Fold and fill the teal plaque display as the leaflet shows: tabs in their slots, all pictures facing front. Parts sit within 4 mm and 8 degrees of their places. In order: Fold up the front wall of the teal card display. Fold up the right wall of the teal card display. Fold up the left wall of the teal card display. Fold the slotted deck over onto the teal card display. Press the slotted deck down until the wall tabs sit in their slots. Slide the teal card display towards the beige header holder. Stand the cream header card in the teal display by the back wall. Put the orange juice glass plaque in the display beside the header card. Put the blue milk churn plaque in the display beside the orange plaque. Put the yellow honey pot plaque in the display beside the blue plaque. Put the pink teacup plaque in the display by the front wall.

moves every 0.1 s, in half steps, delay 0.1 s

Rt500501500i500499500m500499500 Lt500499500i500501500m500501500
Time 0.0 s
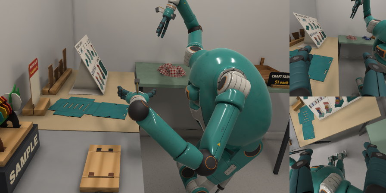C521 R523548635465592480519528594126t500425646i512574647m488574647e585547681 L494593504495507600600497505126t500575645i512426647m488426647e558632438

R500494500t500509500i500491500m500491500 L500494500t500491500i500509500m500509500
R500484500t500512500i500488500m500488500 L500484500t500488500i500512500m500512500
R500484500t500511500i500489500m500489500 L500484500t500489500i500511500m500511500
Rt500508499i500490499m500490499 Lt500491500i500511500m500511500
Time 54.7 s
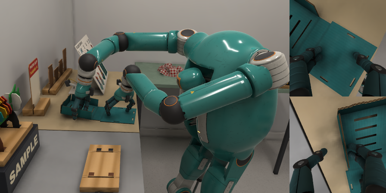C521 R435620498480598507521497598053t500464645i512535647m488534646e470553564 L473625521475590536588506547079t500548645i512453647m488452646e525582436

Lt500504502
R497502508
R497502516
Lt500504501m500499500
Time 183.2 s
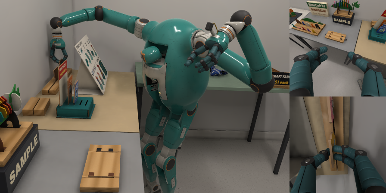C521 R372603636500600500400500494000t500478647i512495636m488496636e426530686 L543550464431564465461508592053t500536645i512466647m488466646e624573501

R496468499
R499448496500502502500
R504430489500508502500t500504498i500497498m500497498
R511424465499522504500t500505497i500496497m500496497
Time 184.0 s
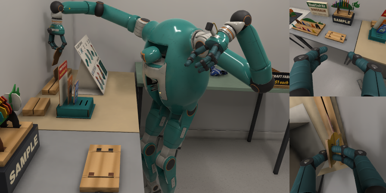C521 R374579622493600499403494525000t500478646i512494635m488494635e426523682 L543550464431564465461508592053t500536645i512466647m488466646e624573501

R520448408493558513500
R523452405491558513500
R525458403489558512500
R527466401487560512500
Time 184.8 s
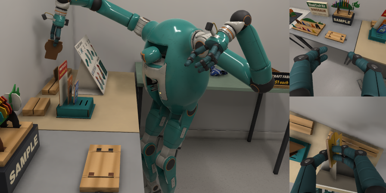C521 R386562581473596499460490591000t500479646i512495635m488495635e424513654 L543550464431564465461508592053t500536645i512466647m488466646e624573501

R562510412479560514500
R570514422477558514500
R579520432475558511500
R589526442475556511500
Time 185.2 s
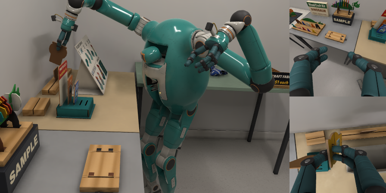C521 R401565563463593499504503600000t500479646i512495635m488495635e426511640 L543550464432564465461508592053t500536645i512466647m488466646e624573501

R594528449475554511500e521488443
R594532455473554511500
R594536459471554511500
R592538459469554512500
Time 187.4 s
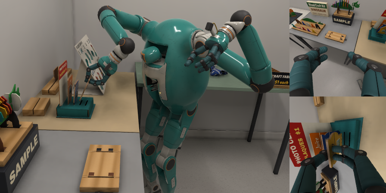C521 R444595526435576498576565504000t500479646i512495635m488495635e451525591 L543550464431564465461508592053t500536645i512466647m488466646e624573501

R494516499500500502500
R492520498502502502500e505506493
R494518499502502502500e507506493
R500512498
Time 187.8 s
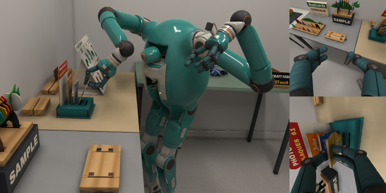C521 R442598526434575499575566504000t500479646i512495635m488495635e451526590 L543550464432564466461508592053t500536645i512466647m488466646e624573501

R504506499
R506508501
R506504501
R508504502
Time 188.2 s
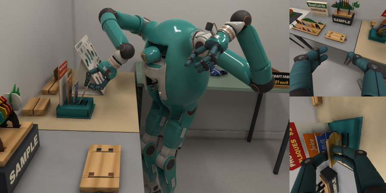C521 R443600526434575499575566503000t500479646i512495635m488495635e452527589 L543550464431564465461508592053t500536645i512466647m488466646e624573501

R506504499
R498500500499500494500
R492496500499500485500
R482494500500500478500
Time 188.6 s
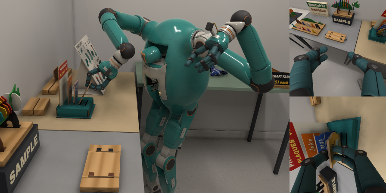C521 R444600526436577498577564503000t500479646i512495635m488495635e452527589 L543550464431564465461508592053t500536645i512466647m488466646e624573501

R476492499501500474500
R472494499502500470500
R468498498502500468500
R469504500502500470500
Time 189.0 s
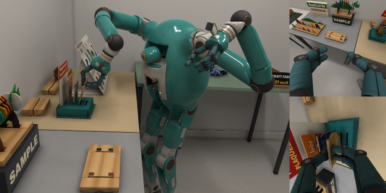C521 R439598526452588499588548504000t500479646i512495635m488495635e446527594 L543550464431564465461508592053t500536645i512466647m488466646e624573501

R475506501501500476500
R485510501501500486500
hold
hold
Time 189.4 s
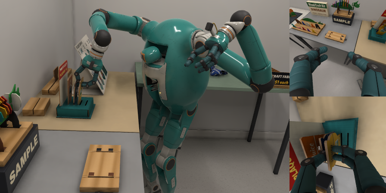C521 R436598525465594500594535504000t500479646i512495635m488495635e441530598 L543550464431564465461508592053t500536645i512466647m488466646e624573501

hold
hold
R500490500
R504478499500500502500
R510478500500500512500
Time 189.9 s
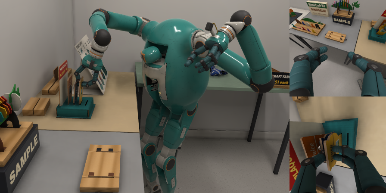C521 R436597526465594500594535504000t500479646i512495635m488495635e441529598 L543550464431564465461508592053t500536645i512466647m488466646e624573501

R520492500498500520500
R528504501499498526500
R528508501498498530500
R529510499498500530500
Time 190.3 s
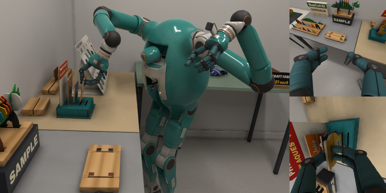C521 R440596526451587498587549504000t500479646i512495635m488495635e444526596 L543550464431564465461508592053t500536645i512466647m488466646e624573501

R526512501499500528500
R518506501499500518500
R506502501
hold
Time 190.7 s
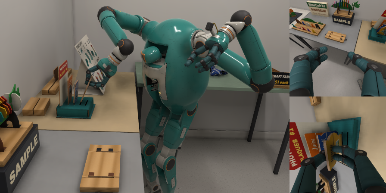C521 R444597526437577497577563503000t500479646i512495635m488495635e450526591 L543550464431564465461508592053t500536645i512466647m488466646e624573501

hold
hold
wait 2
R496506501502500502500
R490512500501500504500
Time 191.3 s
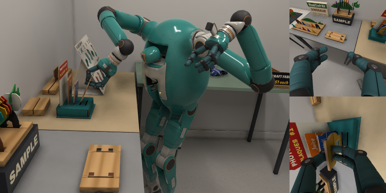C521 R444597526437578497578563503000t500479646i512495635m488495635e450526591 L543550464431564465461508592053t500536645i512466647m488466646e624573501

R488516500503500507500
R490514500503502507500
R498512500
R504508499
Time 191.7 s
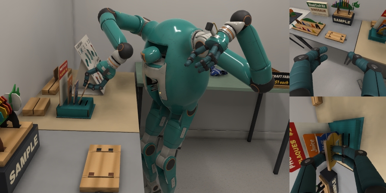C521 R442600526434575499575566504000t500479646i512495635m488495635e451528589 L543550464431564465461508592053t500536645i512466647m488466646e624573501

R506506499
R506504501
R506502501
R504502501
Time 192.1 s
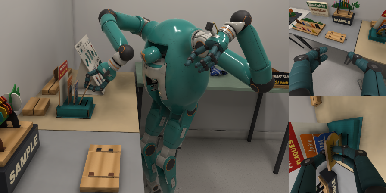C521 R443602526434575499575566504000t500479646i512495635m488495635e452529589 L543550464431564465461508592053t500536645i512466647m488466646e624573501

R500500500499500494500
R494498499501500486500
R484494499500500478500
R478492500501500474500
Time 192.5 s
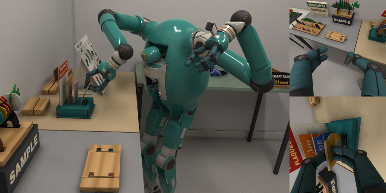C521 R443602526437578499578563504000t500479646i512495635m488495635e450529590 L543550464431564465461508592053t500536645i512466647m488466646e624573501

R473492501502500470500
R473496501500500467500
R474498499499500471500
R478502500500500478500
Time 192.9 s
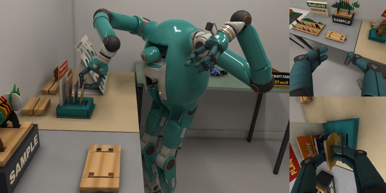C521 R438600526456590500590544504000t500479646i512495635m488495635e443529596 L543550464431564465461508592053t500536645i512466647m488466646e624573501

R488502500500500488500
R496504499
hold
hold
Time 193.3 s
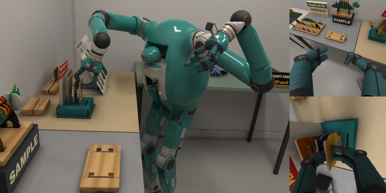C521 R435601526466594500594534504000t500479646i512495635m488495635e441531598 L543550464431564465461508592053t500536645i512466647m488466646e624573501

hold
R500514500
R498528500500500502500
R496534499
